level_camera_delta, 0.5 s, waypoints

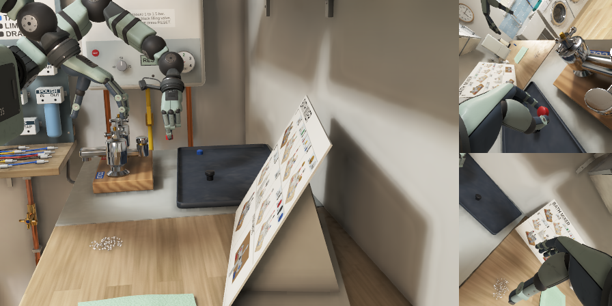R -258 184 1002, 0 100 0, 100 0 0, 81, tips 13 -10 103, 18 89 104, 3 90 105, -11 90 102. L -167 310 1357, 1 100 0, -8 0 100, 8, tips 13 -25 104, 13 -52 106, 5 -37 54, -8 -36 48. Base. Camera 433, -1 26 97, 100 2 0

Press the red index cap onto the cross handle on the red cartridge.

R500500501500500500500 L391454580501556500492t501491498i501508498m500499499r500499499 B500500500
